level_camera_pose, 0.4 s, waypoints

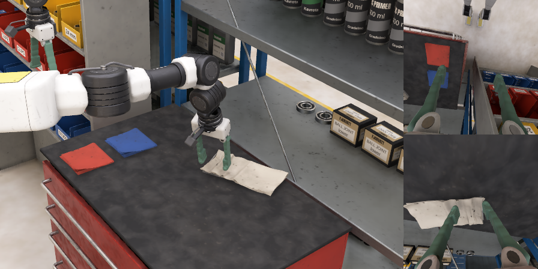R 59 994 1455, 11 97 22, -90 0 43, 60. L -451 816 1645, 0 100 0, -60 0 80, 124. Camera 1043, 1 53 85, 100 -2 0
R515748614511597522410500543060 L387704661500600500440500580124

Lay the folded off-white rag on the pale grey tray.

R515737612510597522410500543077
